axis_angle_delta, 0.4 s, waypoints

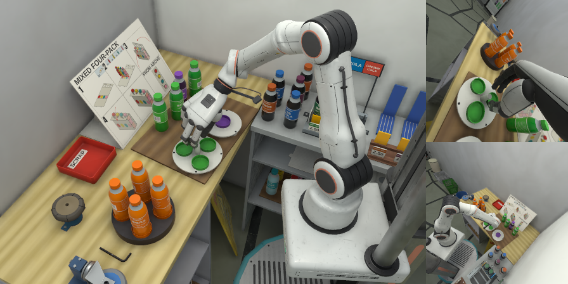R 464 -273 105, 23 -8 -97, 61 79 8, 35, tips 22 39 176, 33 95 178, 9 95 178, -14 57 93, -30 56 84. Camera 360 670 1125, 4 -67 -74, -100 -6 0

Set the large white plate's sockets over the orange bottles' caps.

position: 0.0 -0.2 -3.4; rotation: -0.64 -0.31 -0.70 0.2; gripper: 3.1; thumb: 0.0 0.4 0.0; index: 0.0 -0.2 0.0; middle: 0.0 -0.2 0.0; ring: 0.0 0.1 -0.1; little: 0.0 0.0 0.0
